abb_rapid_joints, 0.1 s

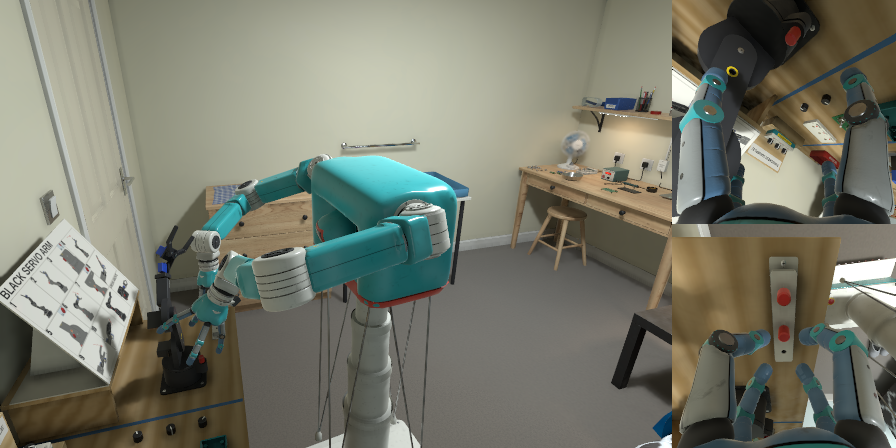R joints 49 53 -64 99 72 -75 -76, 436 -251 877, 0 11 -99, -62 78 8, 40, tips 0 -27 123, 28 0 123, 0 27 123, -27 0 123. L joints 85 29 -94 99 -132 68 -85, 516 41 975, 57 -6 -82, -82 9 -57, 126, tips 0 73 123, 73 0 123, 0 -76 122, -73 0 123. Torso joints 539. Base. Camera 504 897 1595, -37 -85 -38, -92 39 0
T_ROB_R: MoveAbsJ [48.7,53.3,-63.6,99.0,71.6,-74.6,-75.7], vmax, fine, tool0;
T_ROB_R: g_MoveTo 40.4;
T_ROB_R: Set_thumb [0.0,-26.9,122.8];
T_ROB_R: Set_index [28.4,0.0,122.7];
T_ROB_R: Set_middle [0.0,26.9,123.3];
T_ROB_R: Set_ring [-26.8,0.0,123.1];
T_ROB_L: MoveAbsJ [85.3,29.1,-93.8,98.8,-132.4,67.7,-84.6], vmax, fine, tool0;
T_ROB_L: g_MoveTo 126.1;
T_ROB_L: Set_thumb [0.0,72.7,123.2];
T_ROB_L: Set_index [72.8,0.0,123.3];
T_ROB_L: Set_middle [0.0,-75.7,121.8];
T_ROB_L: Set_ring [-72.8,0.0,123.1];
Set_torso [538.9];
Set_base [0.0,0.0,0.0];

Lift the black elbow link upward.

T_ROB_R: MoveAbsJ [47.3,51.9,-64.5,96.5,70.1,-72.6,-76.9], vmax, fine, tool0;
T_ROB_R: g_MoveTo 32.8;
T_ROB_R: Set_thumb [0.0,-23.0,122.8];
T_ROB_R: Set_index [24.5,0.0,122.7];
T_ROB_R: Set_middle [0.0,22.0,123.3];
T_ROB_R: Set_ring [-21.9,0.0,123.1];
T_ROB_L: MoveAbsJ [85.8,28.1,-93.6,98.1,-131.7,68.0,-85.1], vmax, fine, tool0;
T_ROB_L: Set_index [72.7,0.0,123.4];
T_ROB_L: Set_middle [0.0,-69.7,124.2];
